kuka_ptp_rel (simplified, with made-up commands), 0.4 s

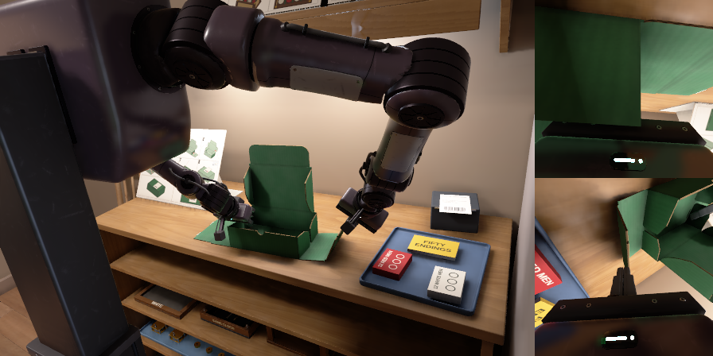R joints 42 73 -88 95 -10 8 109, 471 -288 882, 47 49 -73, -3 84 55, 0. L joints 51 25 -111 87 4 -63 108, 488 51 827, 69 3 -72, -5 100 0, 2. Torso joints 867. Base. Camera -371 -579 1368, 79 50 -35, 49 -86 -12

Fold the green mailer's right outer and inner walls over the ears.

R: PTP_REL {A1 -2.35, A2 0.61, A3 0.65, A4 0.19, A5 5.02, A6 4.06, A7 2.50}
R: GRIP(5.0)
L: GRIP(0.1)
